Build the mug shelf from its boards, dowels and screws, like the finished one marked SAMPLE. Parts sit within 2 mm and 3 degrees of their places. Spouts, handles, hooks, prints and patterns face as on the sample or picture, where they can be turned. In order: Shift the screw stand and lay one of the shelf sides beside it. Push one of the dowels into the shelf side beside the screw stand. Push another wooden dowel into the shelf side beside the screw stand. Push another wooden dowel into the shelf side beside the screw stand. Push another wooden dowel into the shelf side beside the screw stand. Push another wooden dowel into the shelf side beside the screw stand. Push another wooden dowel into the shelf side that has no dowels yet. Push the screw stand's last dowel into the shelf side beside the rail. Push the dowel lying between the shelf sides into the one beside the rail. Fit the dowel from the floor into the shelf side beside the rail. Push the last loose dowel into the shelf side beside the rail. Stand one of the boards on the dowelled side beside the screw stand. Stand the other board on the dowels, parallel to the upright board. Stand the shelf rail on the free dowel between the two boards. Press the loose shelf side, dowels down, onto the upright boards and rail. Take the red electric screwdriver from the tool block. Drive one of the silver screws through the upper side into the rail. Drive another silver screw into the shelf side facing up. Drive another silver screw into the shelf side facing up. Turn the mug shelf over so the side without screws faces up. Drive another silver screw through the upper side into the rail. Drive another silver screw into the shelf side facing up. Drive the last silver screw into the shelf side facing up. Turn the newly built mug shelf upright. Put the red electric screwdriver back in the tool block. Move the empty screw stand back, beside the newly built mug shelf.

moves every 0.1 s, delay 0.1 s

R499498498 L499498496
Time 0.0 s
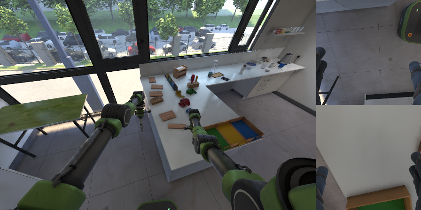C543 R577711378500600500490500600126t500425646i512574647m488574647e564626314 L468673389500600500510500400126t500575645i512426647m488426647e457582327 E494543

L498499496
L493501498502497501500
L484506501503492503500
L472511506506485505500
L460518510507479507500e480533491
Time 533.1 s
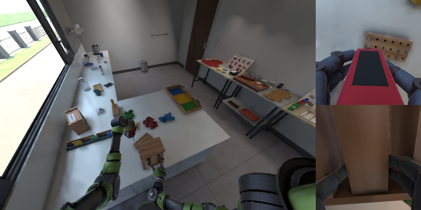C543 R494706330463500593407500463053t500464645i512534645m488534645e562655245 L447695372500600498561502579035t500527644i512474646m488475646e443648273 E494543

hold
hold
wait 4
L501498499
hold
hold
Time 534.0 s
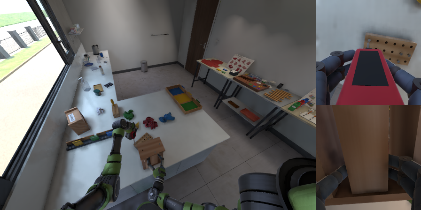C543 R494706330463500593407500463053t500464645i512534645m488534645e562655245 L448700372500600499561501579035t500527644i512474646m488475646e443648273 E494543

L501503499
L501508500
L501511500
L501511500
L501508500
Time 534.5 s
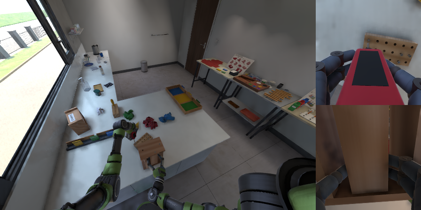C543 R494706330463500593407500463053t500464645i512534645m488534645e562655245 L448702373500600499561501579035t500527644i512474646m488475646e443648273 E494543

L500507499
L500505499
L500505499
hold
hold
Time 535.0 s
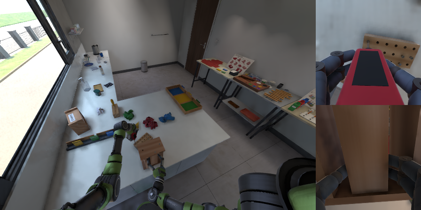C543 R494706330463500593407500463053t500464645i512534645m488534645e562655245 L448705373500600499561501579035t500527644i512474646m488475646e443648273 E494543

L500499498
hold
L500498498
hold
L500498499
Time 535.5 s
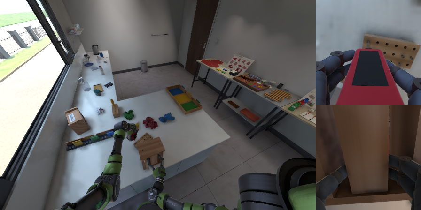C543 R494706330463500593407500463053t500464645i512534645m488534645e562655245 L448706373500600499561501579035t500527644i512474646m488475646e443648273 E494543

hold
hold
L500491499
L500483499
L500475499
L500470499
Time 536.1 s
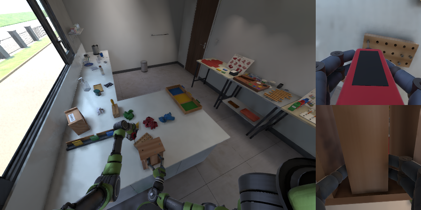C543 R494706330463500593407500463053t500464645i512534645m488534645e563655245 L448703373500600499561501579035t500527644i512474646m488475646e443648273 E494543

L501466498
L503460495
L506452490
L510444486
L512438483
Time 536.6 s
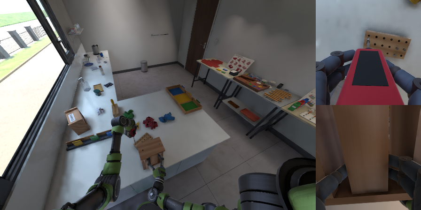C543 R494706330463500593407500463053t500464645i512534645m488534645e563655245 L449687371500600499561501579035t500527644i512474646m488475646e444648273 E494543

L513435481
L513435481
L513434481
L513434481
L514435480
